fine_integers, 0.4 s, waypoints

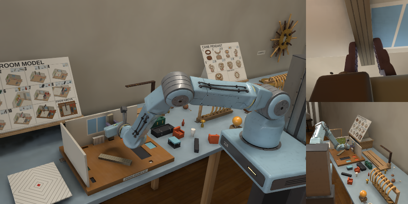R 622 -334 105, 31 -95 -11, 94 32 -10, 26. Base. Camera 794 753 702, -29 -87 -40, -96 29 7
62222,-33417,10503,9724,14964,-10068,2649,0,0,0

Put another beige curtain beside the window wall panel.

62354,-33106,10099,9838,15021,-9814,0,-18,-8,0
